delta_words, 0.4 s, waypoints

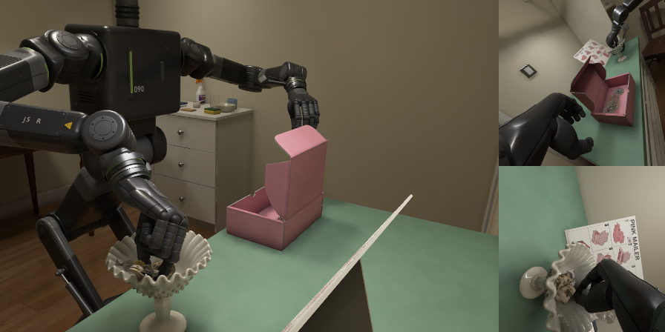R -129 315 487, -10 85 -52, 98 0 -19, 0, tips 15 39 125, 16 55 126, 6 44 69, -10 40 61, -21 40 55. L 150 227 1123, 5 95 -30, -13 31 94, 40, tips 15 -19 124, 21 -75 125, 4 -74 125, -12 -75 122, -28 -77 109. Base. Camera 1209, 1 29 96, 100 -3 0

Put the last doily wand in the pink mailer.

R left 1 up 12 near 3 tipnear 8 tipleft 1t501508498i501492498m500500498r500501499l501500500 L right 0 open 1t500501500i500501500m500500500r500500500l500500500 B500500500
